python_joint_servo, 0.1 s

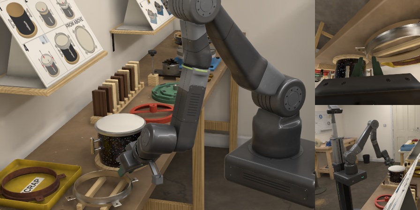R joints -72 51 113 -80 46 -22, 357 359 896, 69 -16 -71, 23 97 0, 22. Torso joints 509. Base. Camera -594 1350 1618, 60 -72 -36, -78 -63 -3
arm.servo_j([-1.252, 0.898, 1.964, -1.388, 0.800, -0.387])
arm.gripper.move(0.022)
torso.move(0.509)
base.move(0.000, 0.000, 0.000)

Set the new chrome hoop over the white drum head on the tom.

arm.servo_j([-1.240, 0.919, 1.960, -1.416, 0.793, -0.364])
